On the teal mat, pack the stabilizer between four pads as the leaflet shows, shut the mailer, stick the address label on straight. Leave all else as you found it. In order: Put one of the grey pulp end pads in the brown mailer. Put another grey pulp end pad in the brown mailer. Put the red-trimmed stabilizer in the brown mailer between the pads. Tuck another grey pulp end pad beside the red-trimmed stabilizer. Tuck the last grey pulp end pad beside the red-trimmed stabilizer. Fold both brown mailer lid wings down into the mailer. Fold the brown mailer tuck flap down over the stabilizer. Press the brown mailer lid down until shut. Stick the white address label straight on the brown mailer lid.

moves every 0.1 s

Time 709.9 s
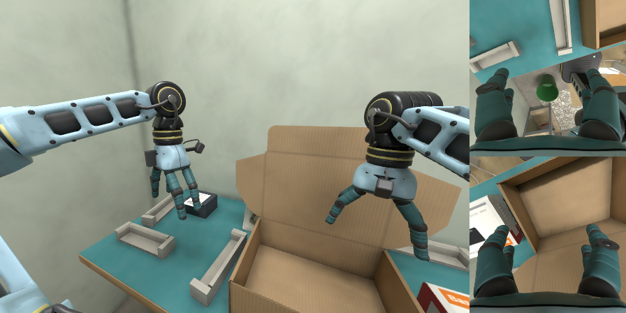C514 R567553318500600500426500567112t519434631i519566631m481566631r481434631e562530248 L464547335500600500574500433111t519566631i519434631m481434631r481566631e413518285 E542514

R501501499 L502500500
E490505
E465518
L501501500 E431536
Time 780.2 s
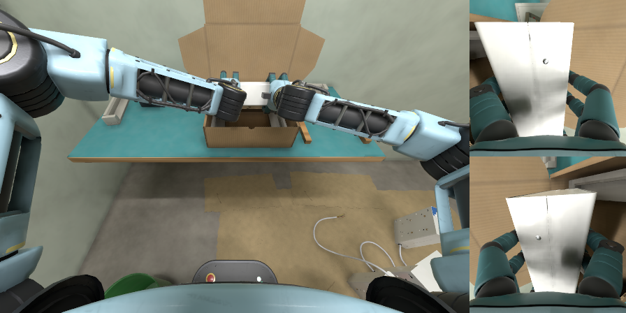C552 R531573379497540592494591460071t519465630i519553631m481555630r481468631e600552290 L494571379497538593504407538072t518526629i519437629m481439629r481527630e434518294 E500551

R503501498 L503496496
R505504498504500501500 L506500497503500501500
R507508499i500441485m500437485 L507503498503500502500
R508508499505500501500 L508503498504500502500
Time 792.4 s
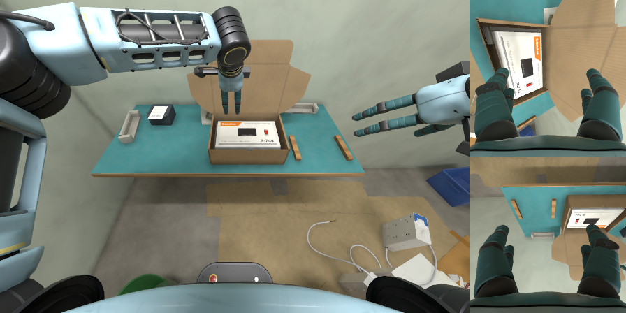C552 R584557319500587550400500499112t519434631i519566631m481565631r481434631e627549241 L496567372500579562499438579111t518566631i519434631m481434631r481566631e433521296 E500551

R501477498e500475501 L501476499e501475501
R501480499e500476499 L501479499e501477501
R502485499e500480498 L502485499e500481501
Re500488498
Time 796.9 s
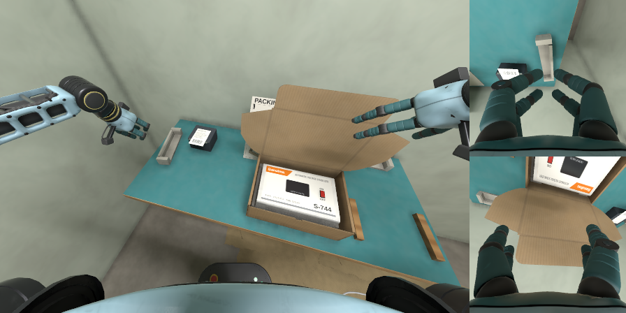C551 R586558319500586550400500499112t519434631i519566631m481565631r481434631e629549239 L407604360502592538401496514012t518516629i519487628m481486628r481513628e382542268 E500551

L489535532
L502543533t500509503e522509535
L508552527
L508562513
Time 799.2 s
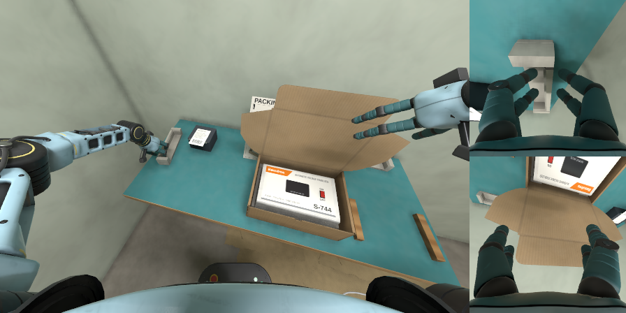C552 R586559319500587550400500499112t519434631i519566631m481565631r481434631e629549239 L407649377503593537400501507029t518523631i519477631m481477631r481523631e400560289 E500551

L502516505
hold
hold
hold
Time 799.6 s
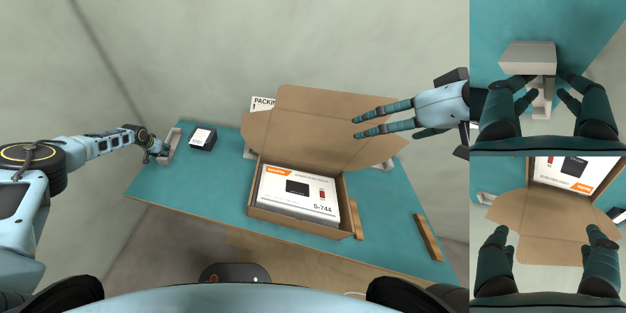C551 R586558319500586550400500499112t519434631i519566631m481565631r481434631e629549239 L407653378503593537400501507029t518523631i519478631m481477631r481523631e403564291 E500551

hold
Rt500506500i500494500m500495500r500506500 L501500499500500501500t500495500i500504500m500505500r500495500
Rt500512500i500488500m500489500r500512500
Rt500511500m500489500 Lt500494500i500505500m500505500r500495500
Rt500511499i500490499m500490499r500511499 Lt500494500i500505500m500505500r500495500
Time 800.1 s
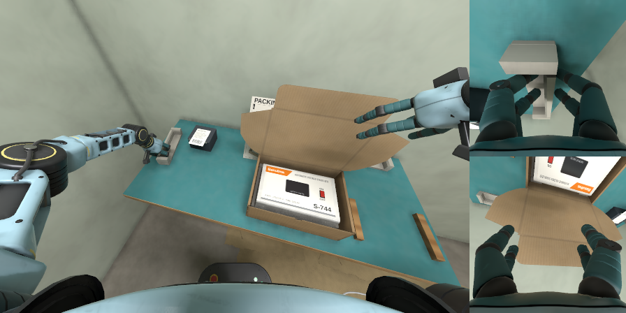C552 R586558319500587550400500499100t519442632i519558632m481559632r481441632e629549239 L407653378503593537400500507023t518519631i519479631m481481631r481519631e403564291 E500551

Rt500507500i500494500m500494500r500506500 Lt500495500i500505500m500505500r500495500
Ri500493501m500494501r500507501 Lt500499500i500505500m500505500r500495500
Rt500503500i500496500m500497500r500504500 Li500505500m500505500r500495500
Rm500497500 Li500505500m500505500r500501500
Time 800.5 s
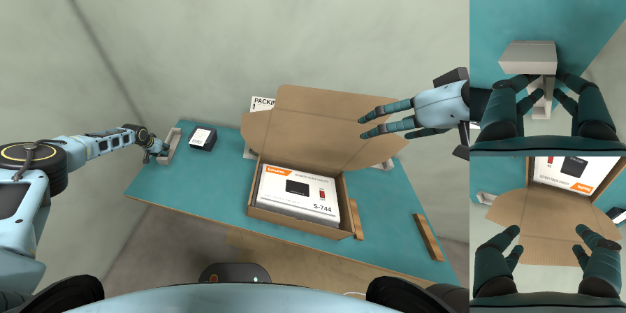C551 R585558319500586550400500499082t519451631i519549632m481550632r481451632e629549239 L407653378503593537400500507017t518516632i519482631m481486631r481515631e403564291 E500551

Rm500498499 Li500506500m500501500r500501500
Rt500506500i500492500m500493500r500508500 Lt500495498i500505498m500505498r500493497
Rt500501500i500499500m500499500r500501500 Lt500489496i500512495m500513494r500482493
Rt500499500i500501500r500499500 Lt500484493i500519490m500522489r500475488
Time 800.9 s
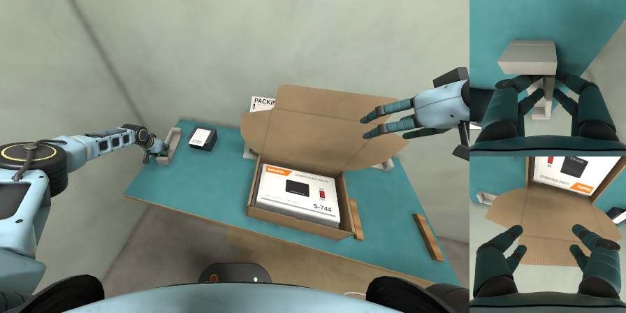C552 R586558319500587550400500499074t519455631i519545632m481546632r481455631e629549239 L407653378503593537400500507010t518514631i519487630m481487631r481514631e403564291 E500551

R501501498500500501500 L501497498t500484493i500520490m500525487r500475488
R502504496499500504500 L501482498
R503508495498499507500 L501464499t500490497i500512495m500518492r500483493
R503510493498499509500 L501448499
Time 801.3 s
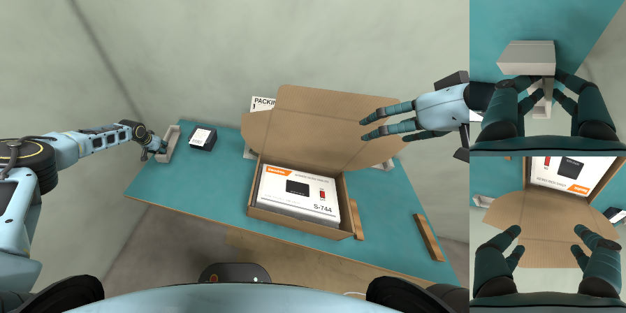C552 R586560318495587549400495499079t519452631i519547631m481547632r481453631e629549237 L407646378502593537400500507009t518513630i519487630m481488631r481513631e401561290 E500551

R503511492498499510500 L501441498t500489496i500515494m500521490r500480491
R503511492498499511500e500503492 L500439495t500487494i500518492m500523488r500478489e483469487
R503511493497499511500e499504487 L498442489t500486493i500520490m500525486r500476487e482471483
R503511493497499511500 L494452475e474475473
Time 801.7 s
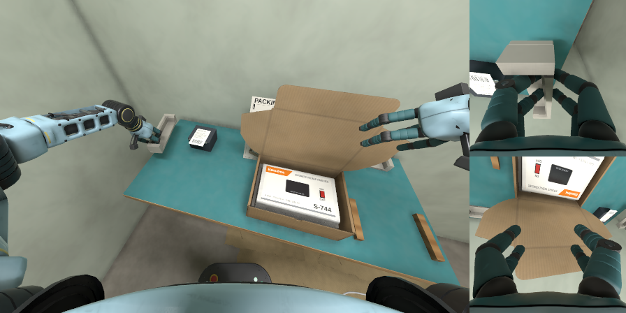C552 R586564316484587546402483498079t519452631i519547631m481547632r481452631e629551231 L406626376502593538400499507009t519512630i519487630m481488631r481513631e394550286 E500551

R503511493497499511500 L491464460r500476488e467482461
R502511492498499511500 L487477445t500487494m500524487
R502511492498499511500 L485486436
R503512492498500511500 L485492432
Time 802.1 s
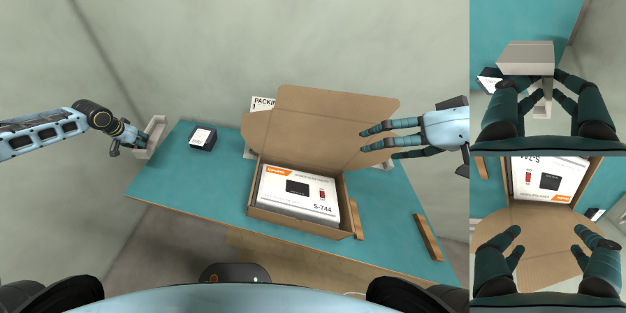C552 R586568314472586543405470498079t519452631i519547631m481547632r481452631e628552225 L401618358502593538400499507009t519512630i519487630m481488631r481513631e382545269 E500551

R503511493497500511500 L489493433499500499500
R503511494497499511500 L501494439498500496500
R503511494497499511500 L516494447498500492500
R503512494498499510500 L537495458497501485500
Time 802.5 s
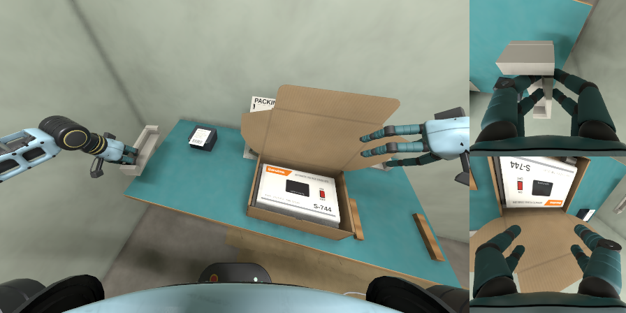C551 R586572312460583540410457498079t519452631i519547631m481547632r481452631e627553221 L403616338507593537400505507009t519512630i519487630m481488631r481513631e375551248 E500551

R503512493498499510500 L554496466496502480500
R503512493498499510500 L566497472495502476500
R503512493497499511500 L572497475495502474500
R503512493497499511500 L575496477495502474500
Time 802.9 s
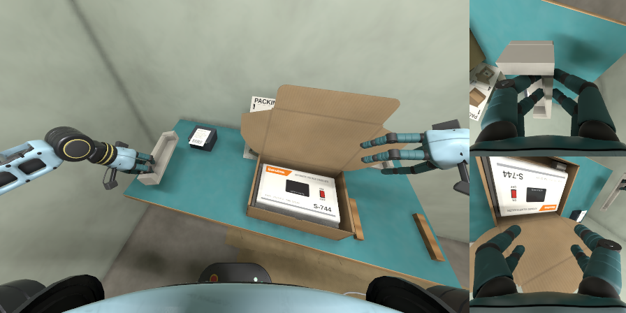C551 R587575310451579537415448499079t519452631i519547631m481547632r481452631e626555217 L422615329529590533404528508009t519512630i519487630m481488631r481513631e374553244 E500551

R502511493497500511500 L576496477495502474500
R502511494498500511500 L576496476495502473500
R503511493498500511500 L576497476496502473500m500525486
R503512493498499511500 L575497476496502473500
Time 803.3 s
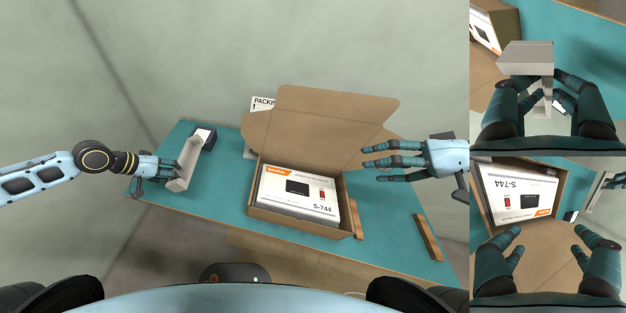C551 R587579307439572534424435500079t519452631i519547631m481547632r481452631e625555214 L452614321559576527420559507009t519512630i519487630m481488631r481513631e374553247 E500551

R503512493497499510500 L576497476496502474500
R502512494497499510500 L576497477496502474500
R502512494497499510500 L577497476496502474500
R502512494497499511500 L577497476496502473500
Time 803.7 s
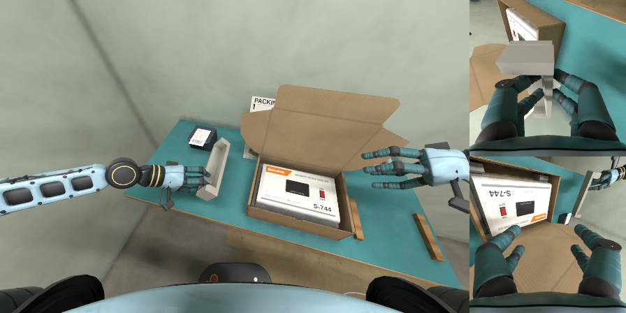C551 R587583305430565531432426502079t519452631i519547631m481547632r481452631e624556212 L478613313580556522442581506009t519512630i519487630m481488631r481513631e377554258 E500551

R502512493498499511500 L577497476496502474500
R503512493498499511500 L577498476496501474500
R503512493498499511500 L578497475495501474500
R502512493497499510500 L578497474495501474500
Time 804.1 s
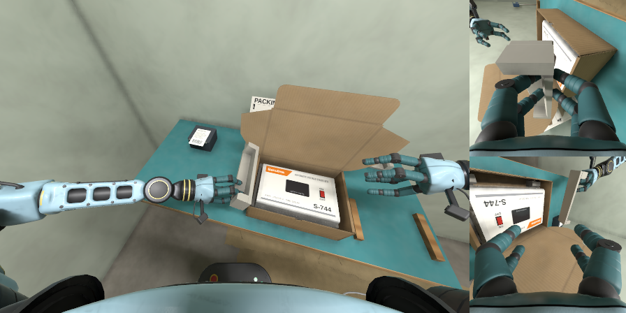C552 R587587303422555529443418503079t519452631i519547631m481547632r481452631e624557211 L505612305594531517468595502009t519512630i519487630m481488631r481513631e385566272 E500551

R502512493497499510500 L578496475496501473500
R502512493497499510500 L578496476496500473500e553601474
R503513493498499511500 L577496477496500473500
R502513493498499511500 L577496477495499474500
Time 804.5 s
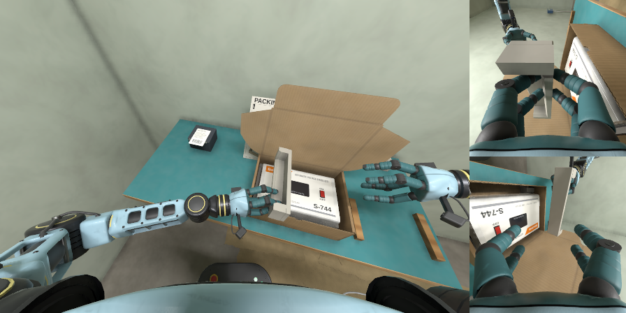C552 R587591301415546526454412506079t519452631i519547631m481547632r481452631e624558211 L532610297599501514499600498009t519512630i519487630m481488631r481513631e403598268 E500551

R502512493497499511500 L576498478495499474500
R502512493497499511500 L576499478495499475500e599553428
R502512493497499510500 L572499479495500476500e598530437
L551498484497499483500e569512459
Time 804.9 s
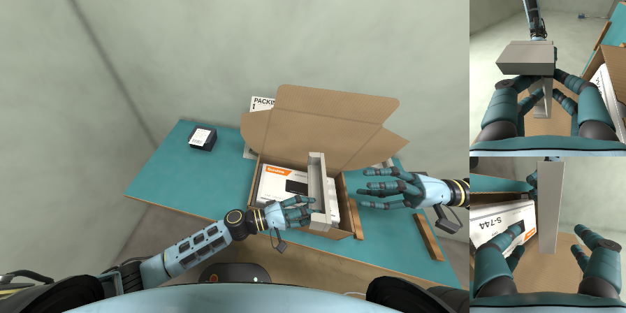C551 R587594299410537524464407508079t519452631i519547631m481547632r481452631e624558213 L554609291596476513525596493009t519512630i519487630m481488631r481513631e436620246 E500551

R501505498499500503500 L526498491498499491500t500488495m500526485r500477488e535503478
L508500497
Lt500490497i500516493m500522488r500480491
R501500499 Lt500493497i500513495m500519490r500483493
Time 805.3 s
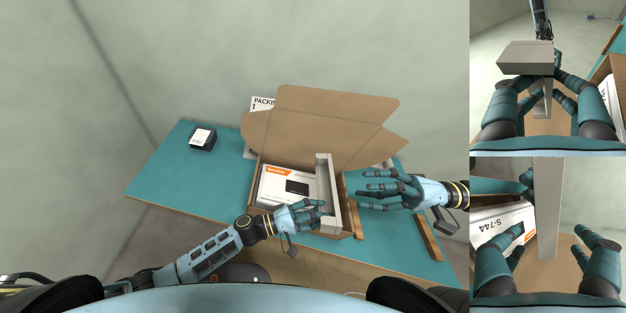C551 R587595299409535524467406509079t519452631i519547631m481547632r481452631e624559213 L560609289594468515533594491009t519513630i519487630m481488631r481513631e445620241 E500551

hold
Lt500492497m500520490
Lr500482492
L501501500
hold
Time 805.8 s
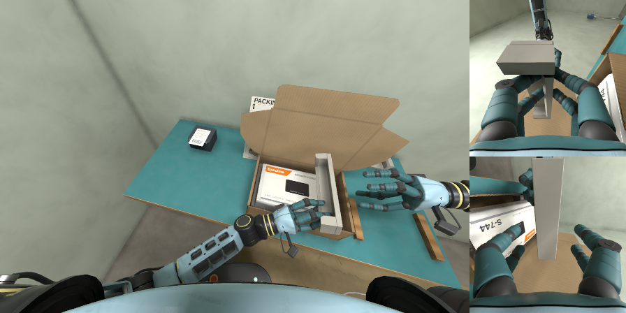C551 R587595298409535524467406509079t519452631i519547631m481547632r481452631e624559213 L560609289594469515533594491010t519513630i519487630m481488631r481513631e445620241 E500551

hold
hold
E498500
E482502
L501501500 E452503
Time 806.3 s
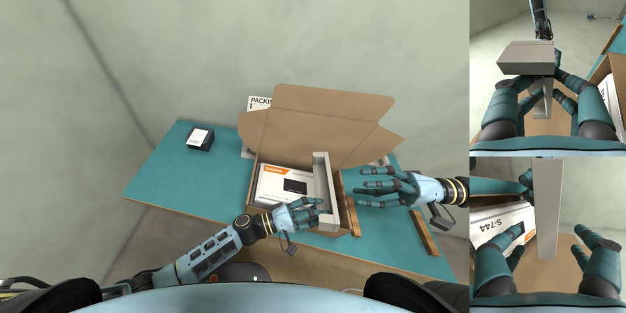C552 R584595302408535520466406507079t519452631i519547631m481547632r481452631e624559218 L558609292593469519533594493010t519513630i519487630m481488631r481513631e445620239 E498552

E419505
E395507
E387508
E398507
